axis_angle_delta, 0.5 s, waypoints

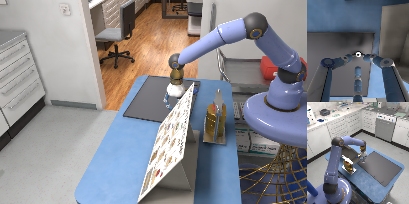R 558 107 66, 0 0 -100, 58 82 0, 32, tips 0 -24 147, 21 12 146, -20 12 147. Base. Camera 437 1065 779, 19 -80 -57, -98 -21 -4

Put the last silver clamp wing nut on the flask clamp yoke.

position: 0.3 0.2 -4.6; gripper: 3.2; thumb: 0.0 0.0 0.0; index: 0.0 0.1 0.0; middle: 0.0 0.0 0.0
